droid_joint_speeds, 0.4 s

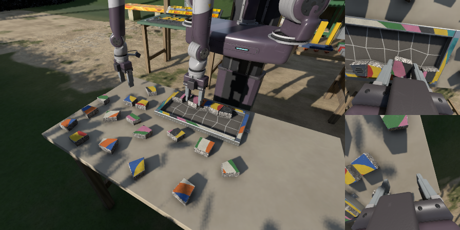R joints 46 50 29 91 0 10 -40, 315 -453 865, 0 0 -100, -10 -100 0, 75. L joints -54 42 35 102 32 0 26, 241 -59 877, 0 0 -100, 9 -100 0, 53. Torso joints 829. Base. Camera 792 270 1322, -59 -49 -64, -63 77 -1

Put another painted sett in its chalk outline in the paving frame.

[-0.01, -0.04, 0.02, 0.04, -0.01, -0.03, 0.02, 0.21, 0.00, -0.09, 0.13, -0.05, 0.00, 0.00, 0.00, 0.58, 0.000, 0.142, -0.167, 0.336]
